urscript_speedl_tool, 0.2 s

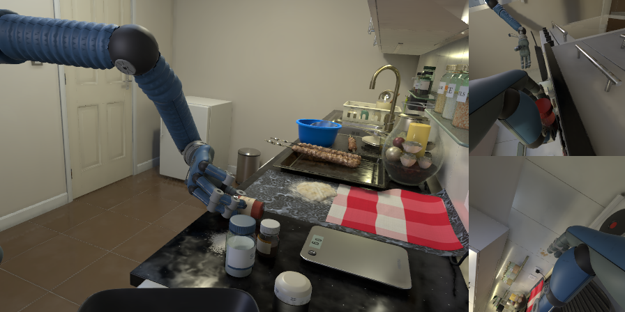R -132 186 204, 49 -7 87, 87 -2 -49, 154, tips 26 -17 196, 37 167 199, 7 168 200, -22 168 194. L 45 376 815, 85 32 -42, 39 17 91, 41, tips 26 -41 197, 42 -108 200, 11 -108 199, -19 -69 90. Camera 401, 2 28 96, 100 -8 0

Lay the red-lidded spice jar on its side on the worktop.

speedl(in_tool([-0.001, 0.001, 0.003, 0.00, 0.00, 0.00]), a=5) # right
rq_move(0) # right
set_thumb([0.000, 0.000, 0.000]) # right
set_index([0.000, 0.000, 0.000]) # right
set_middle([0.000, 0.000, 0.000]) # right
set_ring([0.000, 0.000, 0.000]) # right
speedl(in_tool([0.025, 0.006, 0.010, -0.02, -0.01, 0.04]), a=5) # left
rq_move(211) # left
set_thumb([0.000, 0.000, 0.000]) # left
set_index([0.000, 0.000, 0.000]) # left
set_middle([0.000, 0.000, 0.000]) # left
set_ring([0.000, 0.000, 0.000]) # left
